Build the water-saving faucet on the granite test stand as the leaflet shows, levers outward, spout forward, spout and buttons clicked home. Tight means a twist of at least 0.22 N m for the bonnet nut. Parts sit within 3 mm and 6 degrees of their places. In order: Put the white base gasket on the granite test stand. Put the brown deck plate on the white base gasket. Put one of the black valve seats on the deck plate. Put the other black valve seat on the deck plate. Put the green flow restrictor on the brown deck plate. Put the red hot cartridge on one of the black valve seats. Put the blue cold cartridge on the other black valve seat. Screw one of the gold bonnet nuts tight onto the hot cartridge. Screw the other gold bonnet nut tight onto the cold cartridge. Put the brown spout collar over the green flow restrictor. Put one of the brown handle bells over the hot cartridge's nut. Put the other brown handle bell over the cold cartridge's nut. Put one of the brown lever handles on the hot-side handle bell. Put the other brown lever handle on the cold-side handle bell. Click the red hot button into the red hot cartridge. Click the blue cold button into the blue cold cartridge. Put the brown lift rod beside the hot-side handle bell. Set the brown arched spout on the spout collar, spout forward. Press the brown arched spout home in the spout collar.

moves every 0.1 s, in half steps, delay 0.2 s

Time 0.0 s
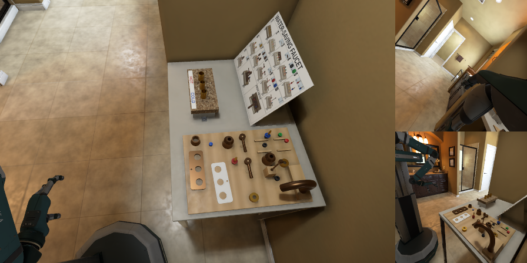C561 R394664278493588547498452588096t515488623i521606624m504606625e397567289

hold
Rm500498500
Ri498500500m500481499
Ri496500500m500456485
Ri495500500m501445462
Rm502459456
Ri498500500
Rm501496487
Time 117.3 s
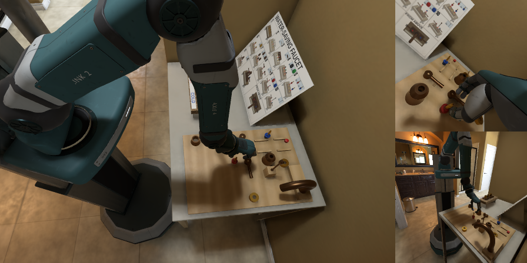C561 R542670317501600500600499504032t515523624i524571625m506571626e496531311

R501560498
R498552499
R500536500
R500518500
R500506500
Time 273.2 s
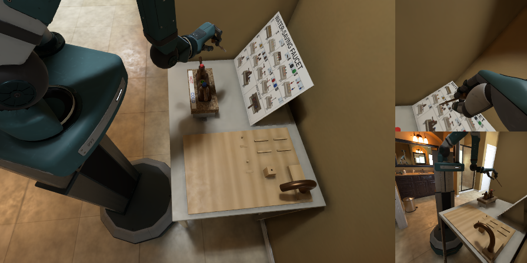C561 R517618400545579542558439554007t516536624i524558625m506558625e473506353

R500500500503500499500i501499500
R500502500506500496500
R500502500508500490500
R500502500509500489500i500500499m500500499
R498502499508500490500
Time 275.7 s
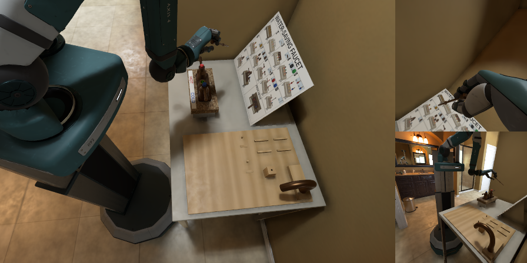C561 R517618400555565552547424544007t516536624i524558626m506558626e479516358

Ri501500499
Rm500500499
hold
hold
hold
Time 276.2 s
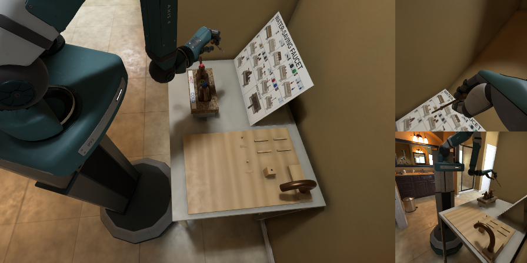C561 R517618400555565553547424544008t515535624i524557625m506558625e479517358

Ri499500501
hold
Rt499501500
Rm500499501
Rt499502501
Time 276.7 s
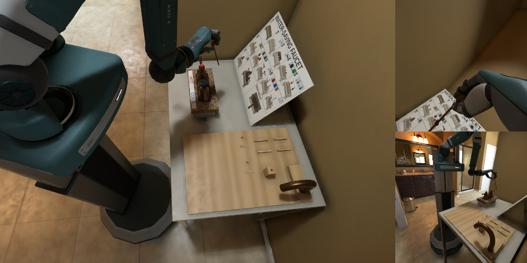C561 R517618399555565553547424544008t515535624i524558626m506558625e479517358

hold
Rt500502500
hold
R500498500496500505500m500499499
R502498501488500512500
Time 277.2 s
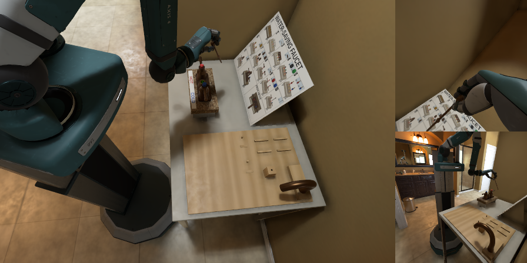C561 R517618399555565553547424544007t515536625i524558626m506558626e479517358

R504496502482500518500t501501499m500500499
R504496502477500523500
R503496503476500527500i500499499
R503496503475500529500
R503494503473500528500
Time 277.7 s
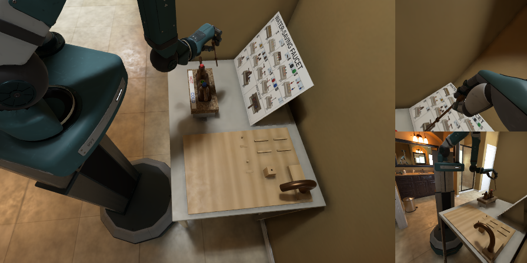C561 R518618400545578543557438553007t515536624i524558626m506558625e475508354

R504494502473500528500
R504496502473500528500
R504498502473500528500
R505498504473500528500
R505496504476500527500
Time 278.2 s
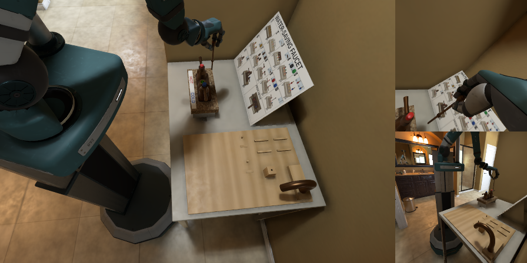C561 R518618400524594523569467564006t515536624i524557625m506558625e466496346

R503496503477500523500
R502498501481500520500
R502500501485500515500
R502500501491500511500
R502500501495500507500t500500501
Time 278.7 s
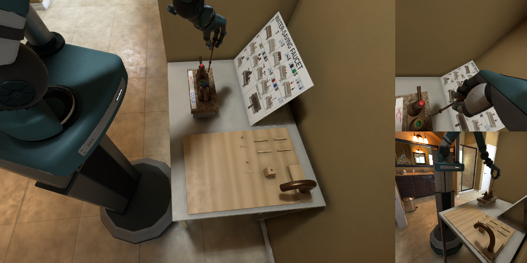C561 R518618400503600504573495568006t515536624i524557625m506558625e463492343

R500498500
hold
hold
Rt500500499
hold
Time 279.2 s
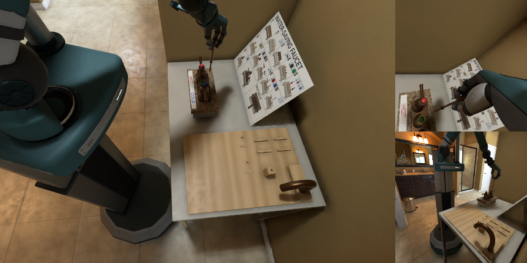C561 R518618400500600500573500568007t515536625i524557625m506558625e463492343

hold
R500518500
R500536500
R500546500
R500544500
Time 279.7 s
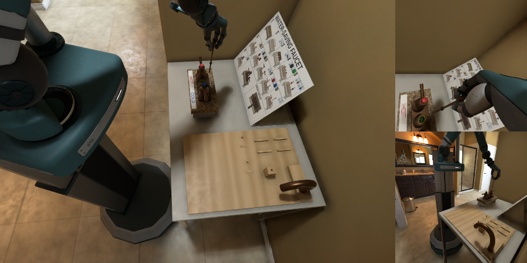C561 R518620400500600500573500568007t515536624i524557625m506558625e464493344

R498536499
R498526499
R500518500
R500514500
R501510498
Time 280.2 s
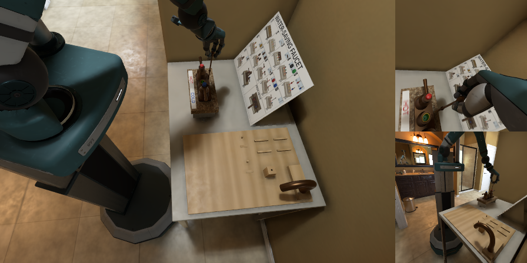C561 R518629400500600500573500568007t515536624i524557625m506558625e469499348

hold
hold
hold
hold
hold
